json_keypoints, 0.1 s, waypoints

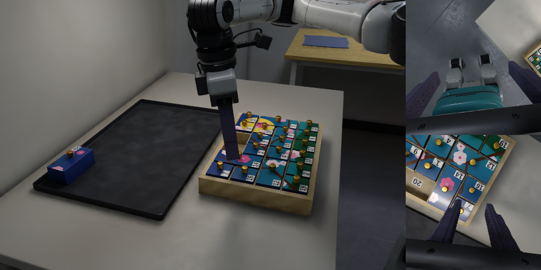R 299 -425 120, -13 10 -99, 55 83 1, 44. L 301 -53 362, 0 0 -100, 0 -100 0, 128. Base. Camera 698 57 484, -50 -72 -48, -82 57 -1
{"right": {"points": [314.6, -436.2, 238.5, 280.9, -451.6, 119.9, 316.6, -397.9, 120.3]}, "left": {"points": [300.5, -52.5, 482.4, 300.7, -126.8, 362.6, 300.5, 21.2, 362.3]}, "base": [0.0, 0.0, 0.000]}

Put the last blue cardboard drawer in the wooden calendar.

{"right": {"points": [363.8, -492.1, 238.2, 334.6, -511.1, 118.9, 370.2, -457.4, 119.1]}, "left": {"points": [300.8, -52.6, 482.4, 301.0, -126.8, 362.5, 300.7, 21.2, 362.2]}, "base": [-0.1, 0.0, 0.000]}
